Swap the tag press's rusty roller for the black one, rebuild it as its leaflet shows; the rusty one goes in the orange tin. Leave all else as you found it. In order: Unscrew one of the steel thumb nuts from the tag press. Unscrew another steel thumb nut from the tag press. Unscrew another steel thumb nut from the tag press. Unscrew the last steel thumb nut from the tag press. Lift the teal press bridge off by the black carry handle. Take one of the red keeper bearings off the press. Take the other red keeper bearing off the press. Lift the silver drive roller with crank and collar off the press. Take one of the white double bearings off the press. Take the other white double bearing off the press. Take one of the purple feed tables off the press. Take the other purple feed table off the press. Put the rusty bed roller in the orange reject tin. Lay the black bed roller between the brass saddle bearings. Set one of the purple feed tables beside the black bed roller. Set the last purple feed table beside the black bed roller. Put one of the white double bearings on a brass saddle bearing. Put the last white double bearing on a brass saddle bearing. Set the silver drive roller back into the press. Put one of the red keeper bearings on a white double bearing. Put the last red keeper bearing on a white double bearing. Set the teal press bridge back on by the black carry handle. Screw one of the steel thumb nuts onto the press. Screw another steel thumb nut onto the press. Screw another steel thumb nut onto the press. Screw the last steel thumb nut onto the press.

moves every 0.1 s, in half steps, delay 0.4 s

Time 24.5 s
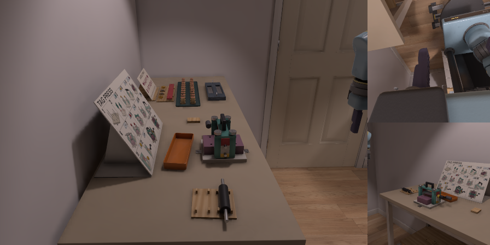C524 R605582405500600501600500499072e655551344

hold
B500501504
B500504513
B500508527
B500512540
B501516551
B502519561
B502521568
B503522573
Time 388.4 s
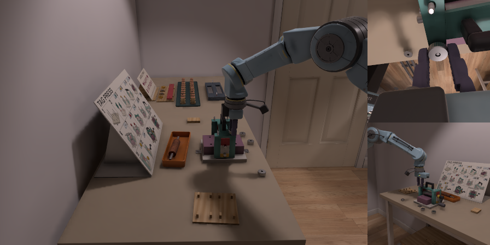C524 R539609460500600500497500600024e580528397

R495504513499614498500
R498504514499614498500
R501504515499614498500
R505504515499614498500
R507504514501612497500
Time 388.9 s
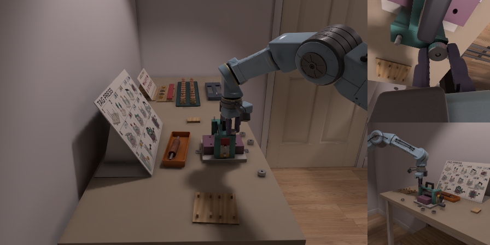C524 R536609462500600500591500541024e571533393

R511504513501614497500
R512504510499612498500e479526493
R513506509498616496500e480528490
R514506506498614496500
R514506502498616496500
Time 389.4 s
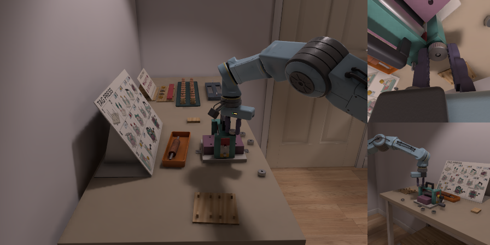C524 R536609465499600500581500441024e566539392

R515506499498616496500
R514506497498612496500
R513506496499614498500
R511506495499594498500
R505506497499550498500
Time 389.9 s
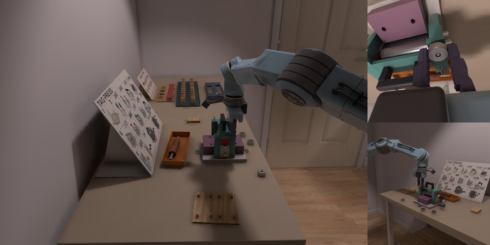C524 R539609466499600500487500401024e562544389

hold
hold
R500500500500500500500
hold
hold
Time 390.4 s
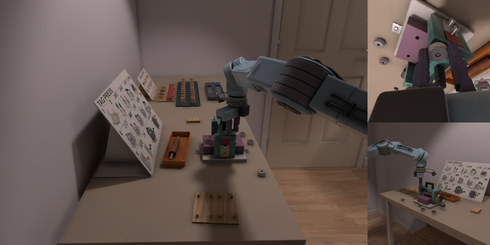C524 R541609465499600500423500436024e558547386

hold
R500500500500500500510
R501502502500500500506
R503504501
R503504501499500498500
hold
R497500504500466500500
R495500507501420502500
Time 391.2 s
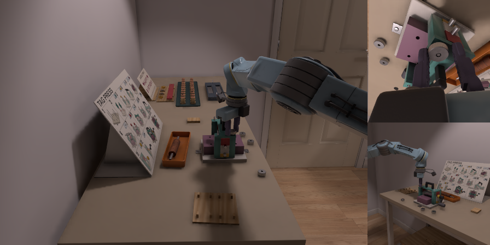C524 R541609465500600500423500436030e558547386

R491500509501392502500
R487500506501386502500
R487498502500384500500
R486498498500386500500
R487500495498386501500
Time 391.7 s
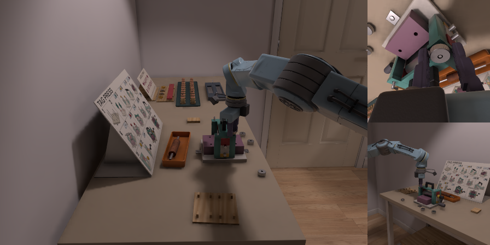C524 R540609466500600500445500417030e559546388

R488500493499388503500
R491498491501390502500e510484502
R492500488501386502500e509484500
R494500487500386500500
R498500487500388500500
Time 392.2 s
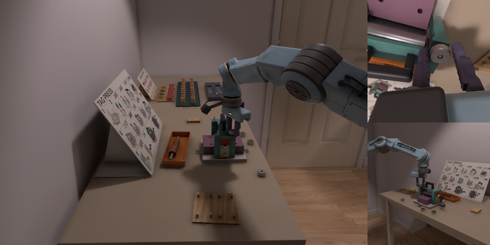C524 R537609466500600500556500417030e565542392

R500498487501390502500
R503498488501388502500
R507500488501388502500
R508500489501386502500
R511498490501386502500
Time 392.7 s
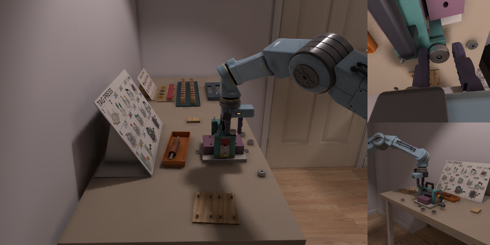C524 R535609463500600500599500510030e569537393

R513500494500388500500
R513500496501390502500
R513500500501388502500
R514498502501386502500
R512500505501390502500e525496515
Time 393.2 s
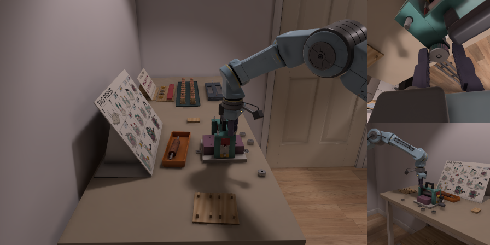C524 R537609460500600500539500592030e576530395

R512500507501392502500
R509500509500396500500
R505498511500396500500
R501500511499412503470
R501500506499454503500
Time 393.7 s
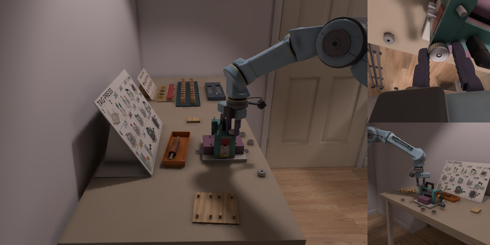C524 R541609461500600500439500580030e584528399

R498502501500504500500
R496502495499558498500
R495502494499594498500
R492502493501608497500
R490502494501610497500
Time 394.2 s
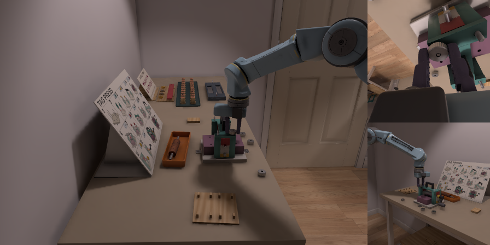C524 R542609463500600500403500522024e589529404

R489502496499612498500
R488502499499612498500
R487502502498612496500
R488502503498614496500
R490502507499614498500
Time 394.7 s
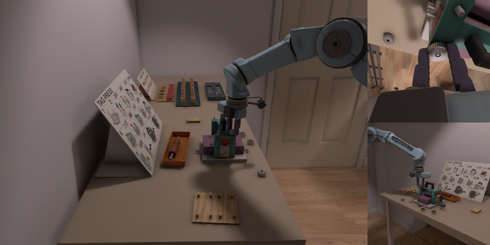C524 R540609460499600500456500590024e584528400

R491504509499614498500e464522486
R492504511499616498500
R495504513499616498500
R498504514499612498500
R501504515499614498500
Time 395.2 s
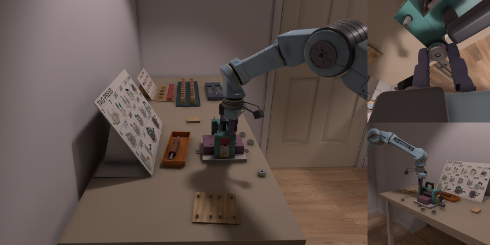C524 R537609460500600500556500583024e576530395

R503504514499614498500
R505504515499614498500
R508504512498612496500
R510504511498614496500
R513504509498614496500
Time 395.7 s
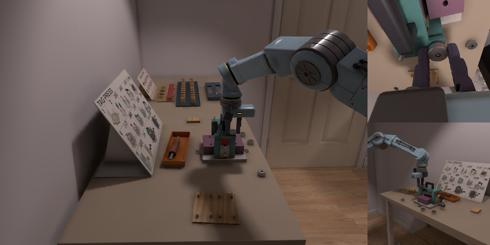C524 R535609463499600500600501500024e569536393

R514504506498616496500
R515504504498614496500e479524488
R514504502498612496500
R515504499498614496500
R513504496499614498500
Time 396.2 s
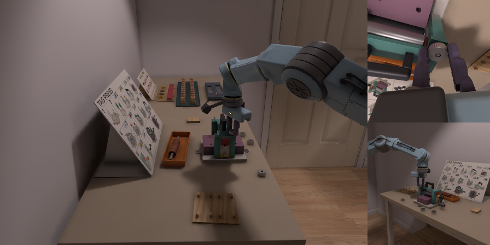C524 R537609466499600500548500413024e565541391

R511506495499610498500
R507504496499572498500
R504504498499526498500
hold
hold
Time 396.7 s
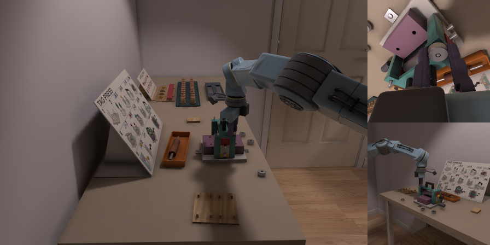C524 R540609465499600500439500421024e560545388

R500500500500500500500
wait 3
R500500500500500500510
R503502501500500500506
R503504501
R501504502499502498500
R499502503499486498500
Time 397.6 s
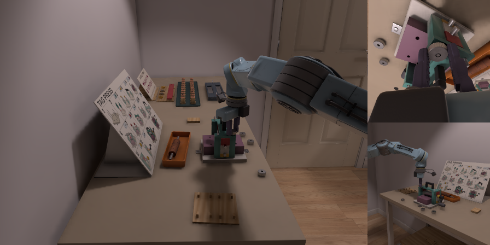C524 R541609465499600500423500436024e558547386

R496500506500442500500
R493498508501404502500
R490498507501388502500
R488500503499386503500
R485500501499386503500
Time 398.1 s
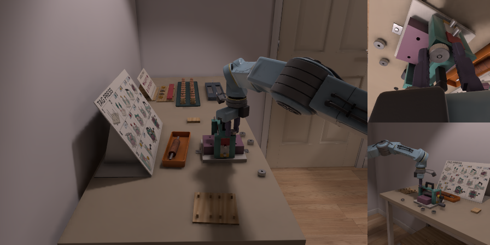C524 R541610465500600500426500433030e558547387

R486500498501388502500
R486498494501386502500
R489498492500386500500
R492500488500386500500
R494500487501386502500e508482498
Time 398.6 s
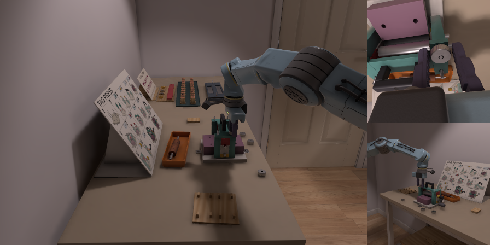C524 R538610467500600500517500401030e564543392

R496500487501386502500e510480497
R497500486501386502500
R503498488501386502500
R506498486500386500500
R507500488500388500500
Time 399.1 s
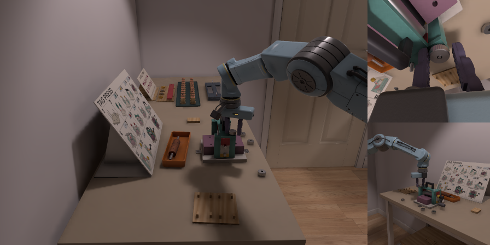C524 R536610464500600500595500469030e568539393

R511500490501386502500
R513498494501386502500
R513498496501388502500
R513500498501390502500
R514500502501392502500
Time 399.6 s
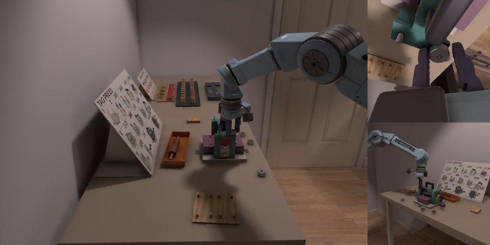C524 R536610461500600500572500569030e574532394

R512500503501392502500
R512498505501394502500
R509498509501394502500
R506500513500396500470
R503500510500430500500
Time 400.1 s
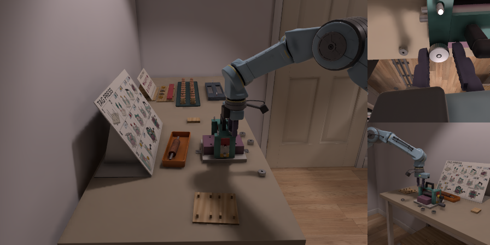C524 R540610460500600500474500596030e582528398

R499502503498476501500
R496502497498532501500e487500491
R493502495500580500500
R490502494501602497500
R488502495499606498500
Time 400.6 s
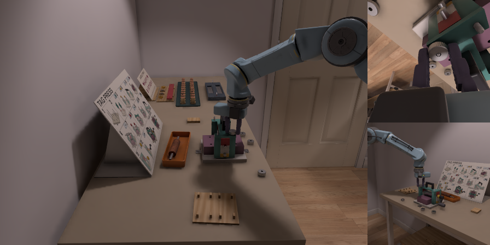C524 R542609462501600500410500543025e589529403

R488502497499610498500
R488502499499608498500
R487502502499606498500
R487502506498608496500
R488504508498608496500
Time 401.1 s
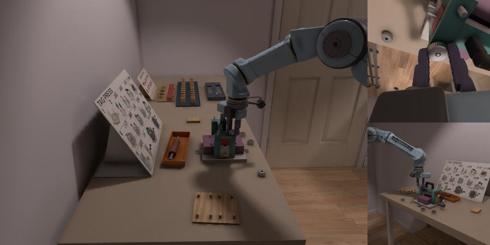C524 R540609461500600500452500588024e584528399

R489504510499608498500
R493504512500606500500
R494504514499608498500
R496504515499610498500
R499504516501608497500
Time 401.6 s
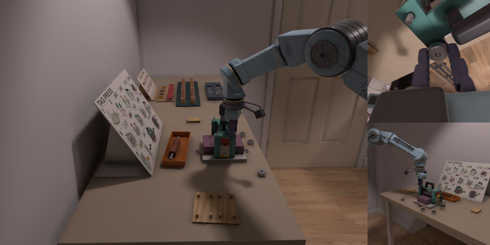C524 R537609460500600500550500587024e576530395

R503504514501606497500
R505504515501608497500
R507504514501610497500e479524493
R511504513501608497500e479524493
R509504509499590498500e486518494
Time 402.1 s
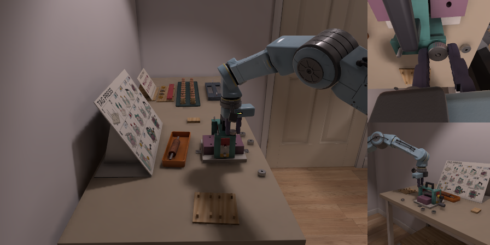C524 R535609463500600499600500505024e570536393

R510504506499572498500
R509504505499562498500
R511504504499562498500
R511504504498562496500
R510504502498560496500
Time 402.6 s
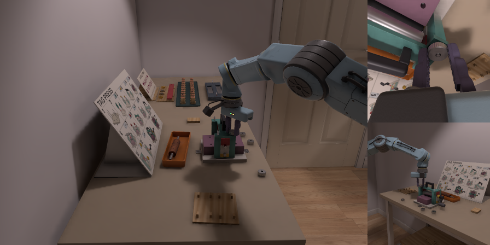C524 R536609465499600500561500421024e565541391

R510504502499560498500
R509504500499560498500
R509504500499560498500
R508504498499560498500
R508504498499560498500
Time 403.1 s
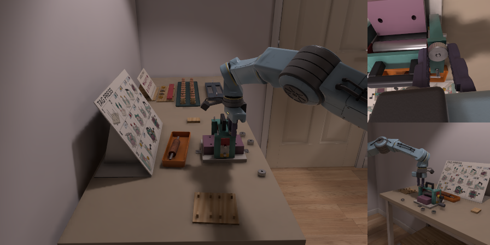C524 R538609466499600500509500400024e563543390

R507504496499562498500
R507504496499562498500
R507504496499560498500
R505504497499540498500
R498500501500492500500
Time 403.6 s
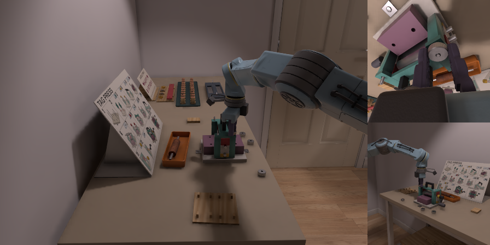C524 R540609466500600500455500411024e561545388

hold
hold
hold
hold
R500500500500500500510
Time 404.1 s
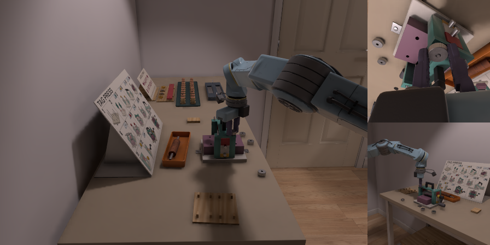C524 R541609465500600500428500430024e559546387

R500500500500500500507
hold
hold
hold
hold
R501498502
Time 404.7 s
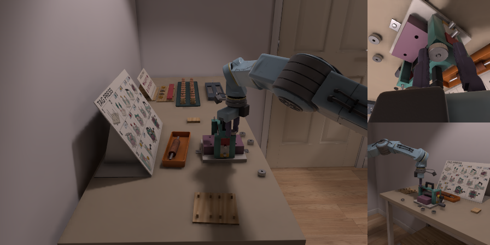C524 R541609465500600500431500428031e559546387

R502494504
R502480504
R502466499500498500504
R505464493501482502500
R508472485501460502500
R514490473500432500500
R518508464500408500500
R524522462500398500500
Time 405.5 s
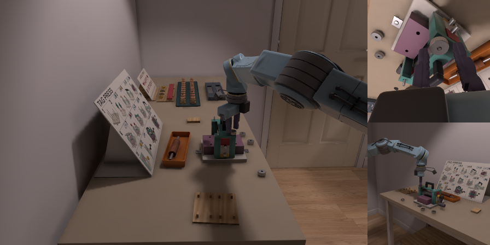C524 R541606466500600500431500428031e560544387

R523530460500394500500
R523534460500394500500
R523538460500394500500
R525542459500394500500
R522546458500394500500
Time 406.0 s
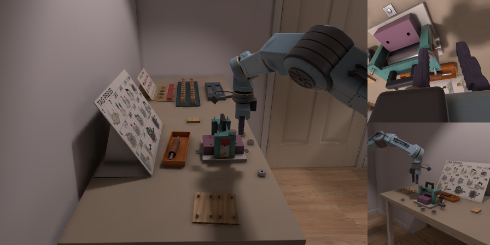C524 R545603459500600500483500401035e562531382

R523550460498398501500e525482510
R522552463498402501500
R516550470500422500500
R510540480501448502500
R506522490500476500500
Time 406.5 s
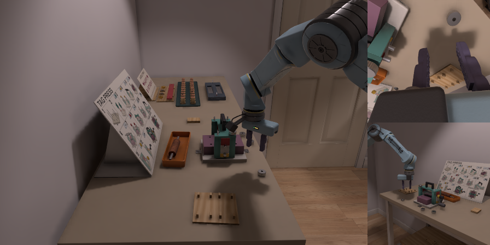C524 R552616447500600501581500441035e570521381

R504508498500492500500
hold
hold
R500510500
R499524498
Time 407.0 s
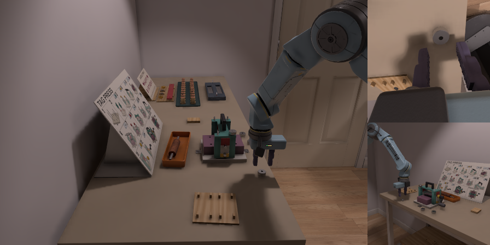C524 R555627440500600500600500499035e574520385

R500534500
R502538499
R504528500
R507512501
R506502499
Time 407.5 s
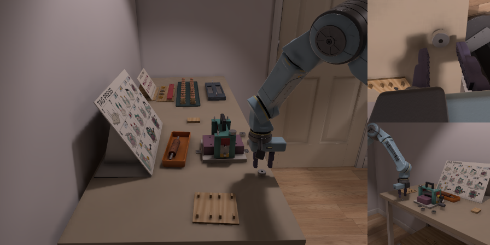C524 R555630440499600500600501500035e574521386

R502500499
hold
R498500501500500500465
R500500500
hold
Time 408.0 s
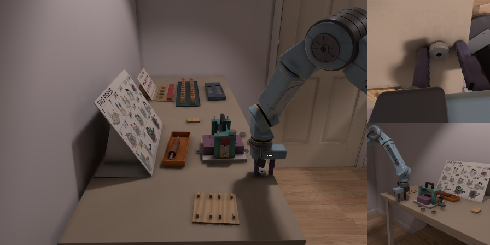C524 R557636440500600500600500499035e573525389

hold
hold
hold
hold
hold
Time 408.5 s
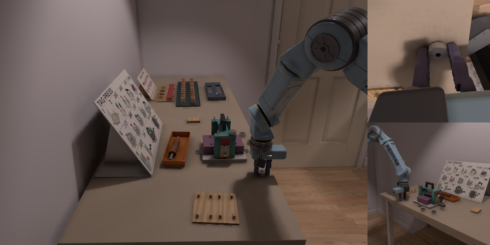C524 R557636440500600500600500499024e573525389

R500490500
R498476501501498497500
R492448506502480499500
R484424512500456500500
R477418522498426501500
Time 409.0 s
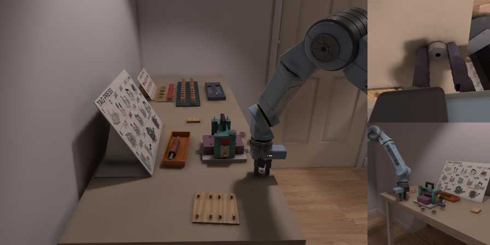C524 R557636440499600500600501499024e573525389

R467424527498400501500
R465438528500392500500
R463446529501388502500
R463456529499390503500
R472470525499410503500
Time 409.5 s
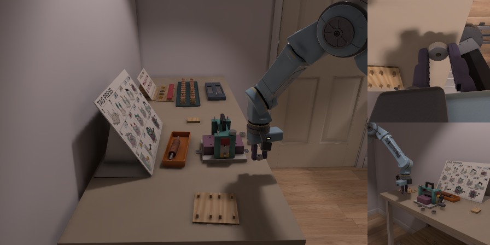C524 R553620443500600500595500532025e578517386

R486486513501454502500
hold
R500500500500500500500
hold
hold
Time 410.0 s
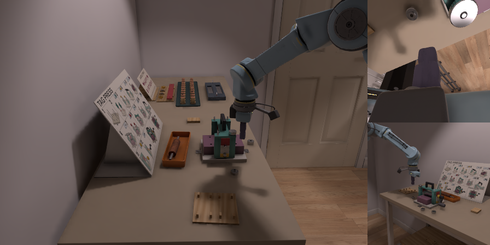C524 R544607450500600500525500597000e585518392

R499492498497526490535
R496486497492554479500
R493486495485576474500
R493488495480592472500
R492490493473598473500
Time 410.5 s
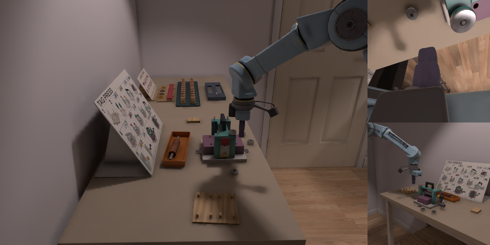C524 R544606451501600500522500597000e585518393

R491494491468600476500
R492500493464602482500
R489504492462602490500
R488506493460600500500
R488510495461596508500
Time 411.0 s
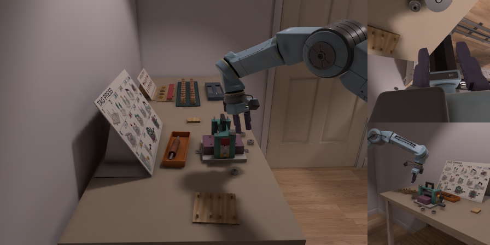C524 R542602449515595474586501552035e575530395

R491516495466594512500e540470514
R490522498470590517500e555456513
R488530499474586519500e562454512
R491544500479580521500e557464512
R493554499485568519500e553482517
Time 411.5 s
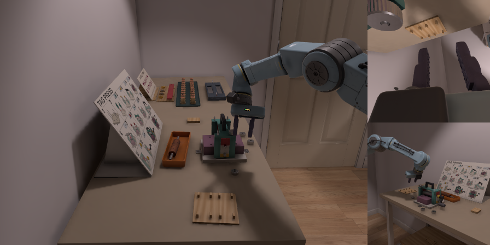C524 R539604447476579444592501461035e581541404

R496568500490552516500e541508525
R498578501495534512500
R497566499498518505500
R500544500
R502518499
